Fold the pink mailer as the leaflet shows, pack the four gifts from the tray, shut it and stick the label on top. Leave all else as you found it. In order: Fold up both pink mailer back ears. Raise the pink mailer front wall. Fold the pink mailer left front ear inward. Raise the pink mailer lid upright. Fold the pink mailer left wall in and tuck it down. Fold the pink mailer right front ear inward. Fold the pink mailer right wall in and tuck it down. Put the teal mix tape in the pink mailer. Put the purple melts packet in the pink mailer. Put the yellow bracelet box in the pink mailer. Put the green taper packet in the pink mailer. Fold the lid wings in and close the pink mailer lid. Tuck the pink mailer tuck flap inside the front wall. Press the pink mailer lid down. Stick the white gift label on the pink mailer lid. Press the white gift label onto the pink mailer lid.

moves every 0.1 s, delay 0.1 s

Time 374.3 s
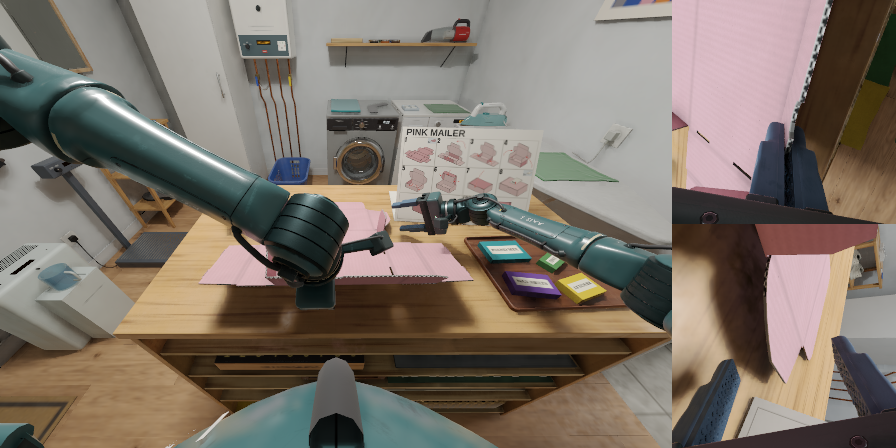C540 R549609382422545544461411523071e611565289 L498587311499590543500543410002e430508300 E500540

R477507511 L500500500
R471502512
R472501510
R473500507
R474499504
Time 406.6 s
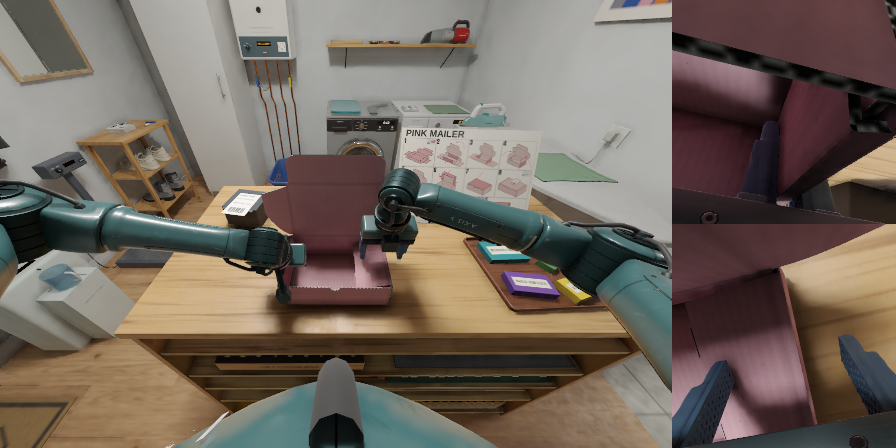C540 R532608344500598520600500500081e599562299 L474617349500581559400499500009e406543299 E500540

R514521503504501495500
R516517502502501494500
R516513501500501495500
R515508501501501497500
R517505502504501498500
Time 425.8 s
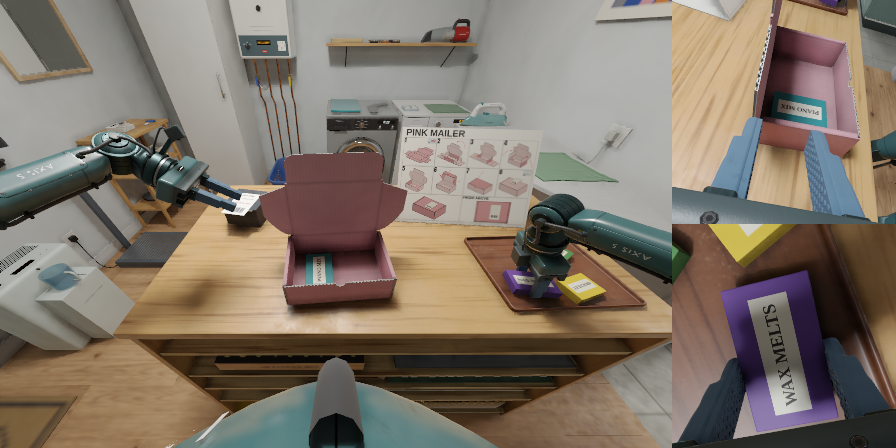C540 R622618331526597496487500401058e633553264 L450574351585553504505500400033e383544276 E500540

R489455501500495500500
R472462503500486500500
R459475504500480500500
R451487504500476500500
R447494504499474500500
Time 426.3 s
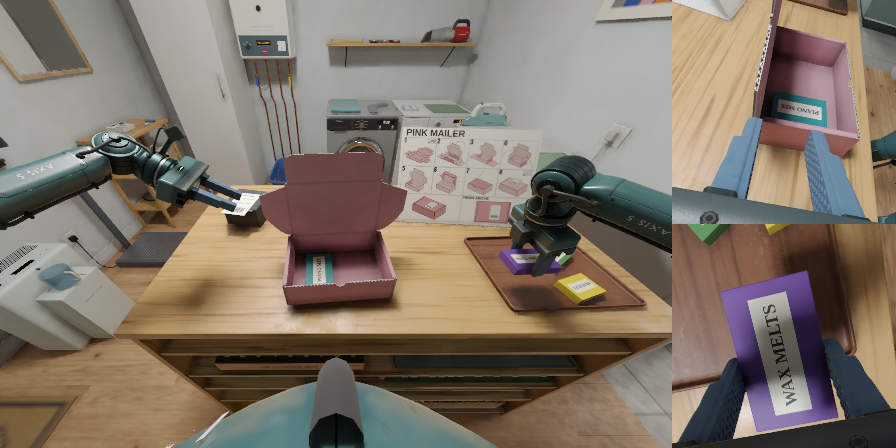C540 R608599332526597503510501401058e632549265 L450574351585553504505500400033e383544276 E500540

R446496504499474500500
R446497504500474500500
R446497504500474501500e485499524
R446496504500474501500 Le500498501
R446495504500474500500
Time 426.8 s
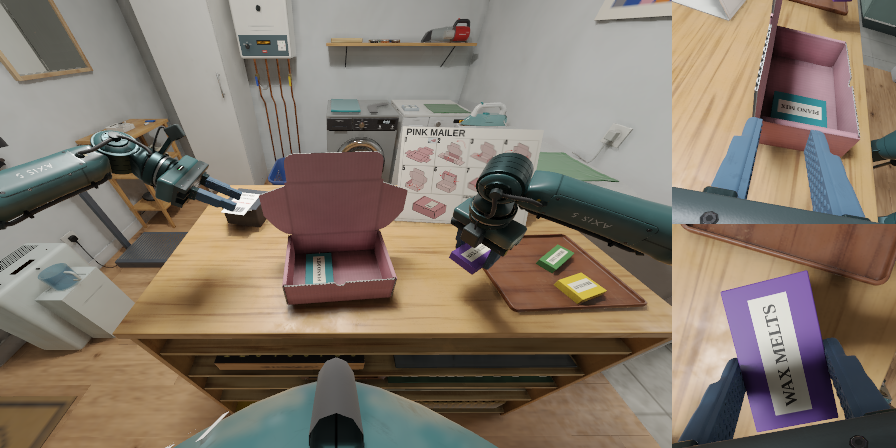C540 R578596334521597515558500418058e625549277 L450573351585553504505500400033e383544276 E500540

R446496504500474500500
R446497504500474500500
R446497504500474501500
R447497504500474501500
R446497505500474500500
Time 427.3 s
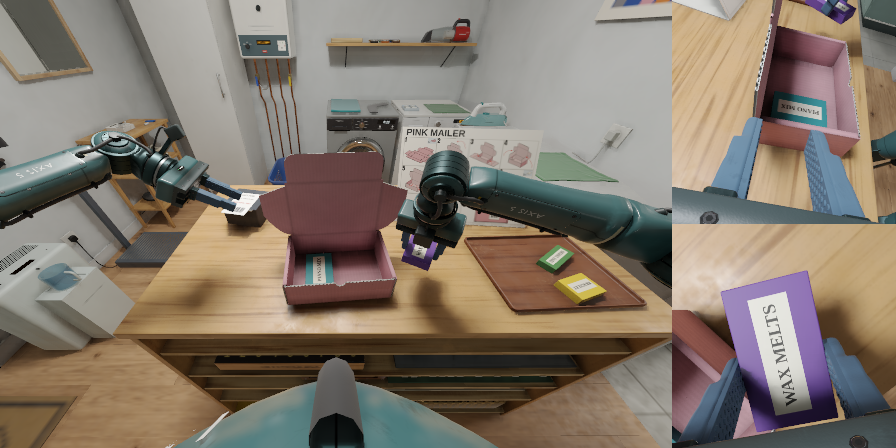C540 R549595336511597523590500456058e612550292 L450574351585553504505500400033e383543276 E500540

R446498506500474500500
R447501506500474500500
R450505506500476500500
R461517506500481501500
R480533506500490501500
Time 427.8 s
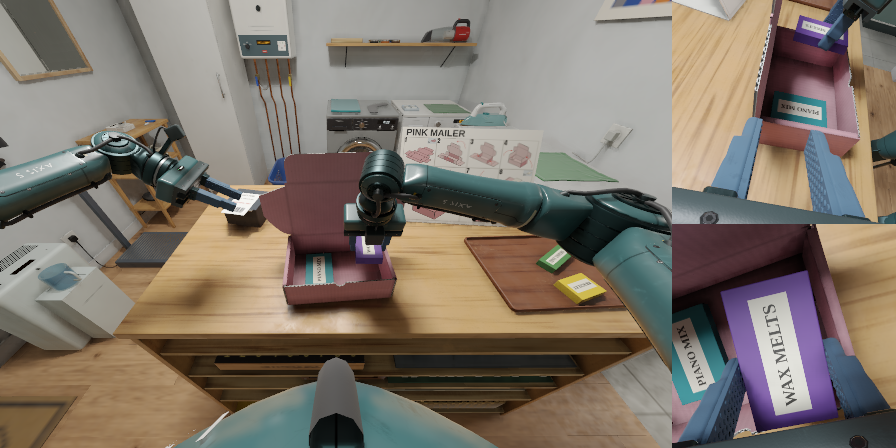C540 R520596339500597526600499503058e593550304 L450574351585553504505500400033e383543276 E500540

R494544505
R499547504501499500500
R501540503
R501527501
R501514500
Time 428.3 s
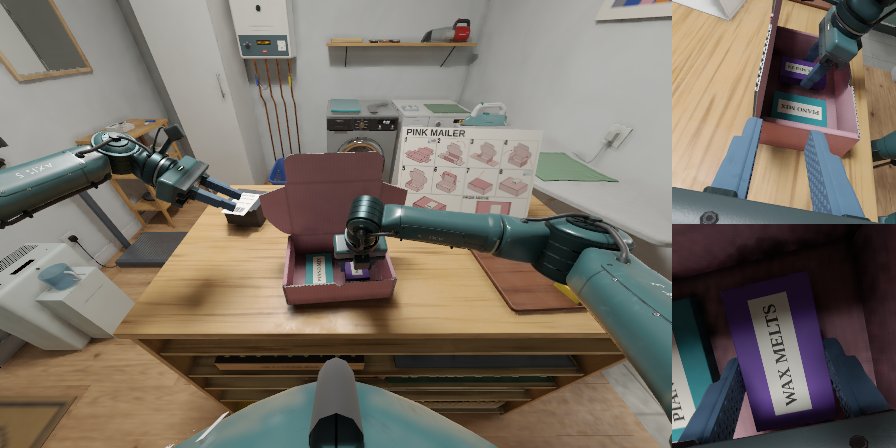C540 R517618342498597526600500509058e589560304 L450574351585553504505500400033e383543276 E500540

R501505500
hold
hold
R500501500499500500519
hold
hold
